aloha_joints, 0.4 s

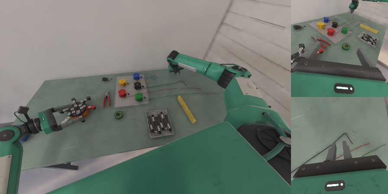R joints 73 51 -80 72 -129 88 47, 702 -537 107, 10 -49 -87, -42 -81 41, 20. L joints 1 36 7 118 96 -69 131, 511 248 189, 39 -87 -30, -91 -41 1, 110. Torso joints 655. Base. Head -20 50. Camera 127 -26 641, 60 -22 -77, -34 -94 0
[0.022, 0.626, 0.130, 2.062, 1.683, -1.206, 2.282, 1.00, 1.270, 0.884, -1.403, 1.252, -2.245, 1.543, 0.818, 0.18, 0.655, 0.000, 0.000, 0.000, -0.345, 0.874]

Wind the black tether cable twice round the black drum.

[0.022, 0.626, 0.130, 2.062, 1.684, -1.206, 2.281, 1.00, 1.207, 0.811, -1.295, 1.177, -2.306, 1.667, 1.642, 0.18, 0.655, 0.000, 0.000, 0.000, -0.343, 0.875]
